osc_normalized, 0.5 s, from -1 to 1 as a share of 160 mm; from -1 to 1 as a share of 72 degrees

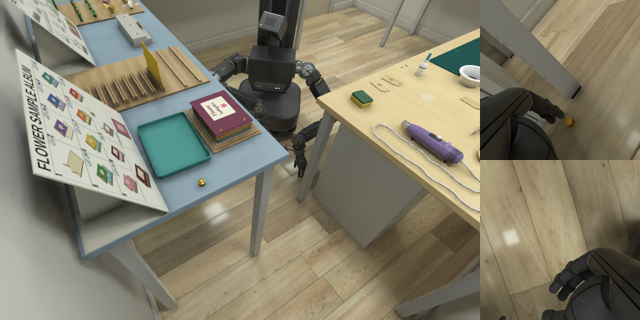R 414 47 265, 27 78 -57, -18 -54 -82, 18, tips 13 24 105, 20 55 105, 5 55 105, -8 34 56, -18 33 50. L 504 245 90, 0 0 -100, -91 -42 0, 67, tips 13 -1 105, 20 -80 107, 5 -82 105, -8 -34 56, -18 -33 51. Base. Camera 1530 57 1368, -63 -11 -77, -17 98 1

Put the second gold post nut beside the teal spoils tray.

[0.000, 0.000, 0.000, 0.000, 0.000, 0.000, 0.55, 0.000, 0.000, 0.000, 0.000, 0.000, 0.000, 0.000, 0.000, 0.000, 0.000, 0.000, 0.000, 0.000, 0.000, 0.000, 0.092, 0.057, -0.069, 0.005, -0.001, 0.043, 0.21, 0.002, -0.056, -0.002, -0.001, 0.089, -0.002, 0.000, 0.116, 0.000, 0.000, 0.000, 0.000, 0.000, 0.000, 0.000, 0.000, 0.000, 0.000]
